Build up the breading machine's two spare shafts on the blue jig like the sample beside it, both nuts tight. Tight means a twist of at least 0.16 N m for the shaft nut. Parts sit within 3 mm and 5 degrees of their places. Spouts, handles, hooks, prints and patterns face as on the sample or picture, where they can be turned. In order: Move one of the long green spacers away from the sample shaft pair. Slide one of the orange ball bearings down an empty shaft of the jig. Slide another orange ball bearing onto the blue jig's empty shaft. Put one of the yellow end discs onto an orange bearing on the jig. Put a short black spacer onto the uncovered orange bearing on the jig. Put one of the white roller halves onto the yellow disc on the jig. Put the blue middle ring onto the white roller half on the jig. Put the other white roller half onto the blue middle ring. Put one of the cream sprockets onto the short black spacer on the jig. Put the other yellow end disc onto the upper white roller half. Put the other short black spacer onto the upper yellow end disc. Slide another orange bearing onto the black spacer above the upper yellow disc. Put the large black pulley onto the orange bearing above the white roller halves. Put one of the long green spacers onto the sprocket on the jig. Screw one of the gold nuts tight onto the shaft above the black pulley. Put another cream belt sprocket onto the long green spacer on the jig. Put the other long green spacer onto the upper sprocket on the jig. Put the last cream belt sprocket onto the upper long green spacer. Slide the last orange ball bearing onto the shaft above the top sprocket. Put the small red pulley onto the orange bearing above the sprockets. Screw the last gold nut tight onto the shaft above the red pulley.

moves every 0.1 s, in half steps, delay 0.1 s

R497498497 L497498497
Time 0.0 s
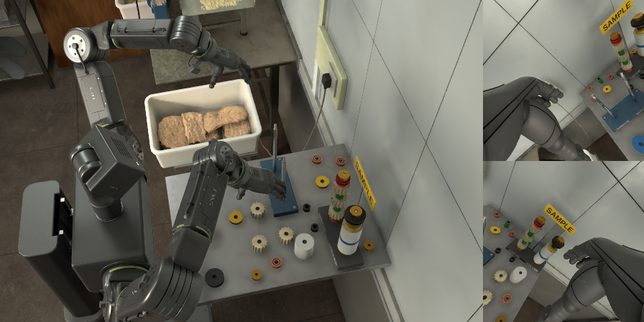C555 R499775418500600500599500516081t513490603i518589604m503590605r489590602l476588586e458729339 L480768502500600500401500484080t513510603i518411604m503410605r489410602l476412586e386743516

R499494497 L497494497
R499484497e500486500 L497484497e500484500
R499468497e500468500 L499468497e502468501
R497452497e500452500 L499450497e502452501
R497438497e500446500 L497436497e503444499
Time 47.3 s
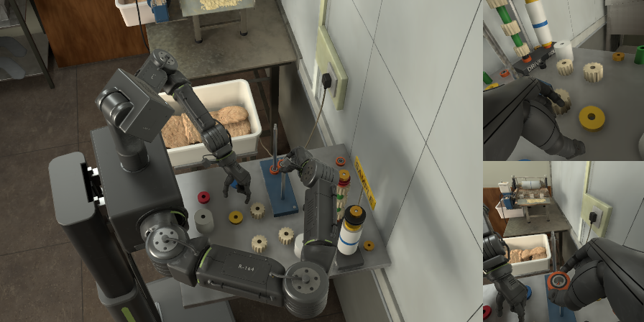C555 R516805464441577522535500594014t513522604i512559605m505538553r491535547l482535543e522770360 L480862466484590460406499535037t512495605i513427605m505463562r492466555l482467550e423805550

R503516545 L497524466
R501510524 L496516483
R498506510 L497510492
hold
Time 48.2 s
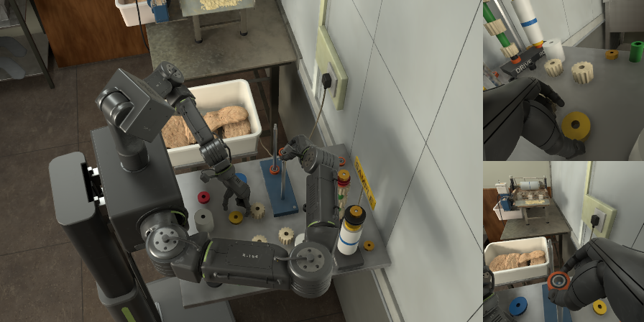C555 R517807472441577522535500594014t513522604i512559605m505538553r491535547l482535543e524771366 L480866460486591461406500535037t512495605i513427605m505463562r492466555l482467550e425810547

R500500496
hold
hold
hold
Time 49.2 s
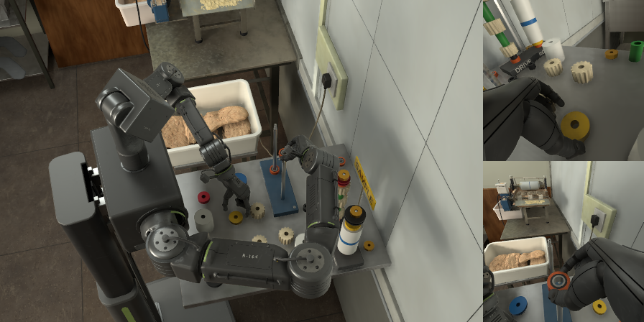C555 R517808471441577522535500594013t513522604i512558605m505538553r491536547l482535543e523771366 L480867459485591462406500535037t512495605i513427605m505463562r492466555l482467550e425811547

R499516497 L496522490
R498524499500500500500t504533485l500500499 L496518494
R498530499
R498532499
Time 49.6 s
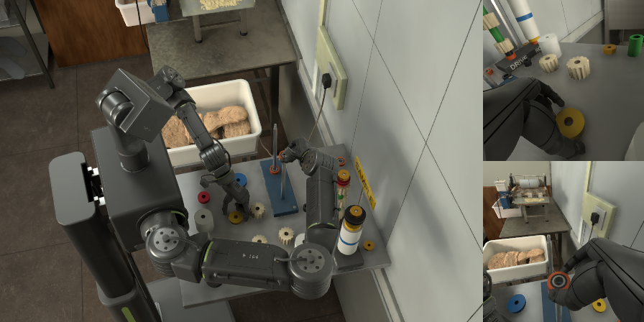C555 R517811471441578522535500594013t513522604i512558605m505538553r491536547l481535543e524772366 L479871458485591462406500535037t512495605i513427605m505463562r492466555l482467550e425813545

R499530497
R499520497 L498500499
R497512497
hold
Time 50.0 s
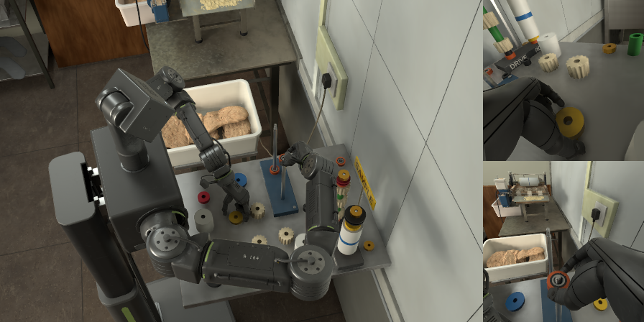C555 R517815471441578522535500594013t515522604i512558605m505538553r491536547l481535542e524775366 L479871458485591462406500535037t512495605i513427605m505463562r492466555l482467550e425813545

hold
hold
hold
R499512497t500533485i506467484
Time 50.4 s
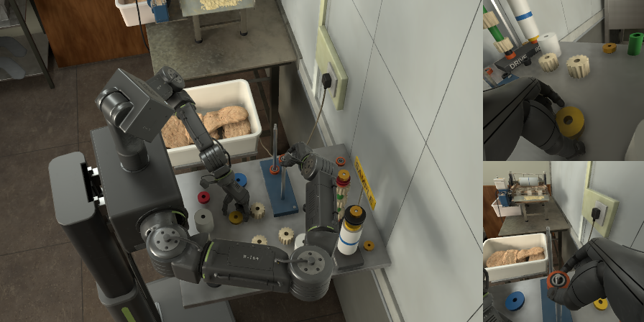C555 R517815471441578522535500594013t515522604i512558605m505538553r491536547l481535542e524775366 L479871458485591462406500535037t512495605i513427605m505463562r492466555l482467550e425813545

R499524497
R499538497
R498548499
R498564499
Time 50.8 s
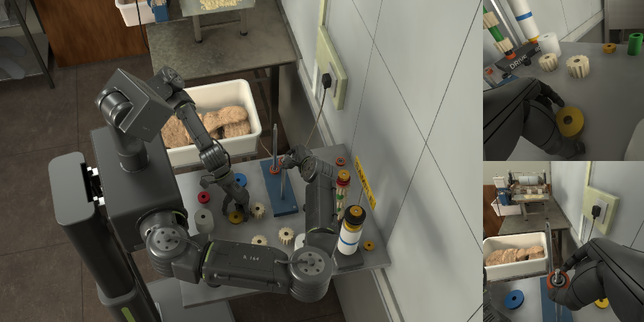C555 R517819471441578522535500594013t513522604i514558605m505538553r491536547l481535542e524777366 L479871458485591462406500535037t512495605i513427605m505463562r492466555l482467550e425813545

R498582499e498540506
R499604497e496550509
R498622499
R498632499
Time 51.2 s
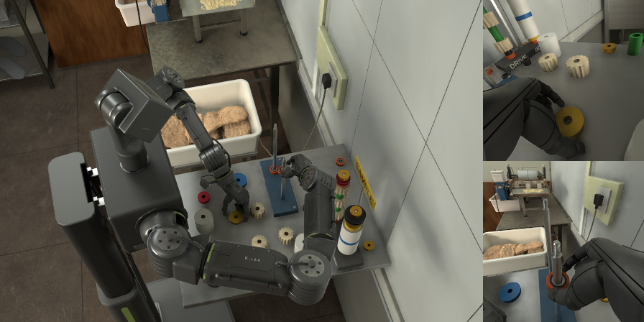C555 R517833471441578522535500594013t514522604i514558605m505538553r491536547l481535542e523785368 L479871458485591462406500535037t512495605i513427605m505463562r492466555l482467550e425813545

R498638499
R499634497
R499626497e479576520
R499606497e481562520
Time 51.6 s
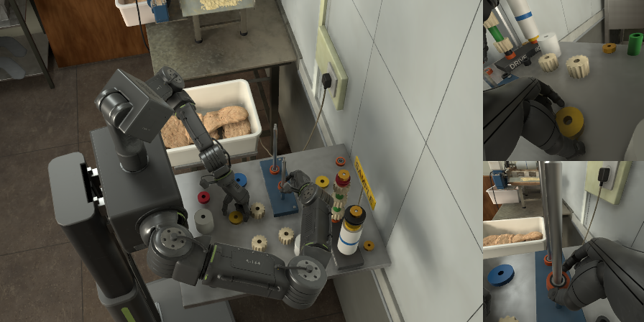C555 R517854471441577522535500594013t514522604i514558605m505538553r491536547l481535542e520798371 L479871458485591462406500535037t512495605i513427605m505463562r492466555l482467550e425813545

R496586498
R498562499
R499542497 L499500497
hold
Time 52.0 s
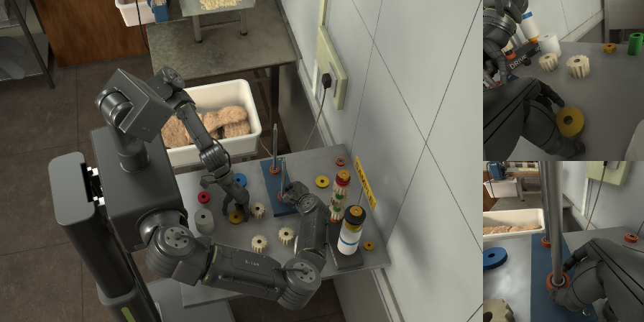C555 R517865471441577522535500594013t513522604i514558605m505538553r491536547l481535542e518805373 L479871458485591462406500535037t512495605i513427605m505463562r492466555l482467550e425813545

R499512497
hold
hold
R498504499t501525491i503474490 Lt500499500i500504501
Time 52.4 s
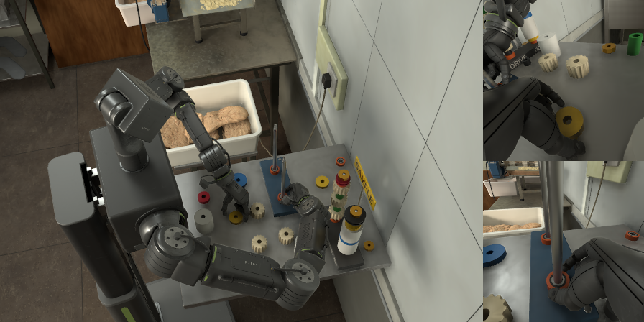C555 R517866471441578522535500594013t514522604i514558605m505538553r491536547l481535542e518805373 L479871458485591462406500535037t512495605i513427605m505463562r492466555l482467550e425813545

R498500499t500509498i501491498 L500502500t500494500i500510501
R499498497t500499500i501500500 Lt500490500i500512500
R499498497i502501500 Lt500490500i500506500
R499496497t500499500i501502500 Lt500492500i500504500
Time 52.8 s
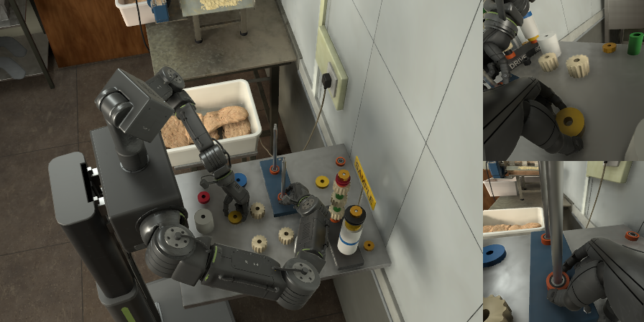C555 R517866471441578522535500594016t514520604i514560605m505538553r491536547l481535542e518805373 L479871458485591462406500535025t513488605i513436606m505463562r492466555l482467550e425813545

R499494497t499499500i500502500 L499496497t500499500i500507499
R509488493499504497500t499494499i500505500m500500501r500499501l500500501 L499482497t500494499i501514497m500500497r500500498l501500498
R519482486499508493500t499492500i499507500m500499505r500500503l500499503 L502464496t501489498i502517496
R521474474497514490500t499494500i499505500m500500505r500499503l501499505 L510440496500498500500t502486498i502514497m500500497r500500498
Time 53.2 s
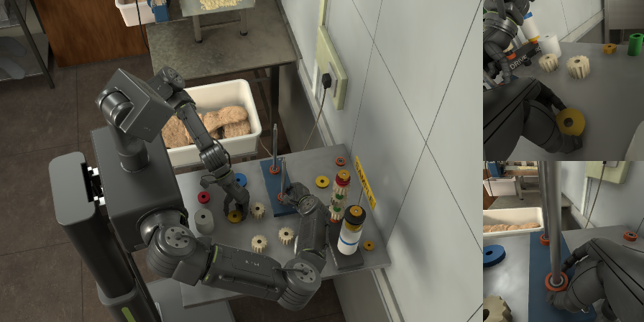C555 R519865471443579523537500593023t513515604i514565605m505537555r491535548l481534544e519803372 L479869458485591462406500535025t512489605i513440605m505463560r492466554l482467548e425813546

R516468461496520488500i499501500m500500505r500497504l501499503 L522420494500496500500t502483497i502515497m500500497r500500498l500500498e530472510
R513464443498520488500m500500505r500498503 L540402493500494500500r500500498
R515460422499518493500r500499503l500500501e502438425 L555390492500492500500m500500497r500500498l500500498
R524458400501512498500e485460405 L564386496500490500500i502516496r500500498l501499498
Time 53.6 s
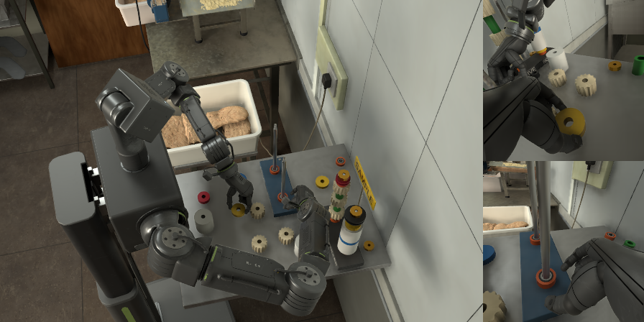C555 R522859463451583527546499589027t513512604i513566605m505537561r492533553l482533547e520794363 L485855457486591462405500532024t513488605i513439606m505463557r492466551l482467546e431808547

R533456384502506505500r500500502l500500501e469480392 L567382499500486500500
R533456371503504508500l500500501 L564380502500484500500m500500498r500500498l500499498
R529460365503502510500r500500501l500500501 L558378502501484498500
R526468368503502508500r500501501l500500501 L550374503501484498500m500500498r500499498l500500498
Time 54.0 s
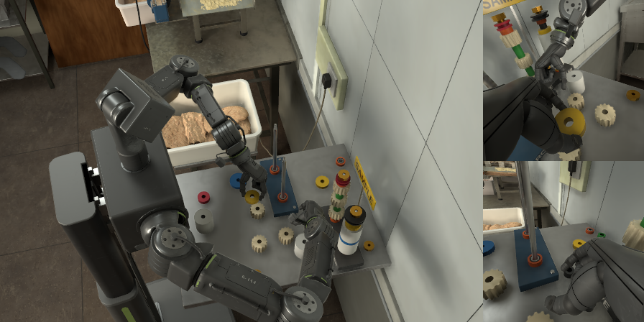C555 R527852443449581530550499587027t513512604i513566605m505537562r492533554l481533548e514791345 L496835458489591461403499525024t513488605i513439606m505463554r492466549l482466544e441801547

R526478374503502508500 L543372505501482498500
R527488392503500508500l501500501 L540374514500480500500
R526492411503500508500 L540384523500478500500m500499499r500499499l500499500e537436500
R520494435502502505500 L545406542500478500500
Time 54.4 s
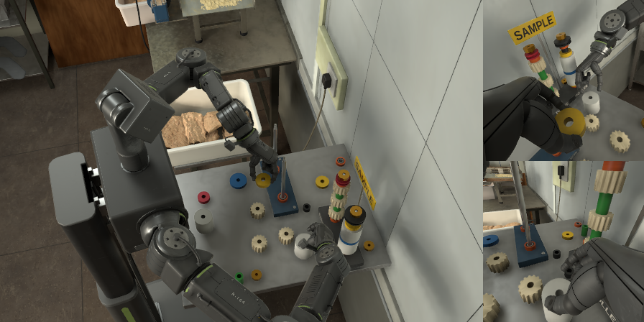C555 R532850424446578532551499586027t513512604i513566605m505537562r492534555l482533549e505791332 L504815459494592460401500514024t513488605i513439606m505463553r492465548l482466543e449792546

R514494456e488490482 L551432555500480500500
R505494476l500499501e495490491 L550462562500482500500
L547486558498486499500
R499498497 L538502546
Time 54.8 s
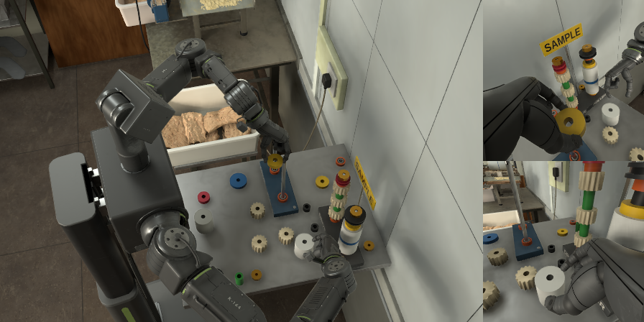C555 R534849419446577533552499586027t513512604i513566605m505537562r492534555l482533550e503789329 L512806468498591460400499503024t513488605i513439606m505462553r492464547l482465543e448786548

L528510531
L515508515501498498500
hold
hold
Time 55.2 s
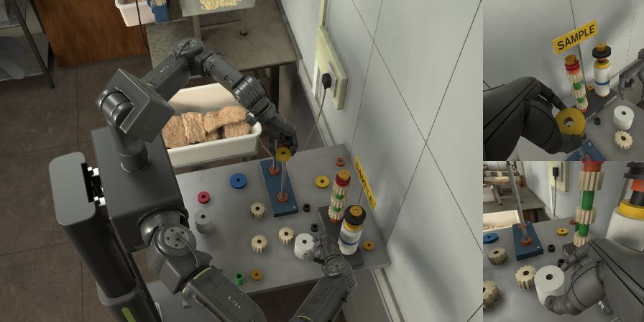C555 R534849418446577533552500586027t513512604i513566605m505537562r492534555l482532550e503789329 L516807472499591459400500502024t513488605i513439606m505462553r492464547l482465543e447786548

hold
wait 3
R497500503
hold
hold
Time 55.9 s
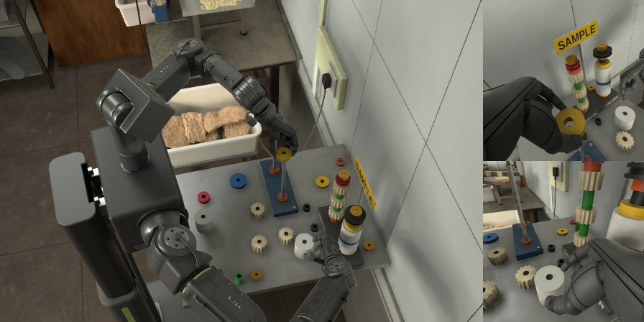C555 R534849419446577533552500586027t513512604i513566605m505537562r492534555l482532550e503789329 L516807472500591459400500501024t513488605i513439606m505462553r492464547l482465543e447787548

R497498501
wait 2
L499502502
L503506503
L503512503
L501516503
